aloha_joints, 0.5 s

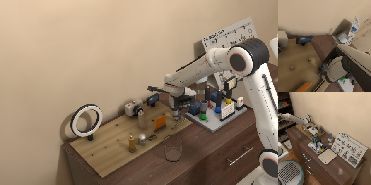R joints -1 23 109 -65 47 87, 651 -97 835, 0 0 -100, 51 -86 0, 15, tips 22 41 176, 22 92 178, 9 62 105, -14 57 94, -31 55 85. Torso joints 442. Base. Camera -320 829 1862, 67 -49 -55, -62 -78 -7
[-0.011, 0.398, 1.907, -1.137, 0.824, 1.522, 0.11, 0.022, 0.041, 0.176, 0.022, 0.092, 0.178, 0.009, 0.062, 0.105, -0.014, 0.057, 0.094, -0.031, 0.055, 0.085, 0.442, 0.000, 0.000, 0.000]

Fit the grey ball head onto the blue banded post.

[-0.011, 0.398, 1.907, -1.137, 0.824, 1.521, 0.00, 0.024, 0.062, 0.170, 0.025, 0.071, 0.172, 0.009, 0.062, 0.099, -0.014, 0.057, 0.088, -0.029, 0.057, 0.080, 0.442, 0.000, 0.000, 0.000]
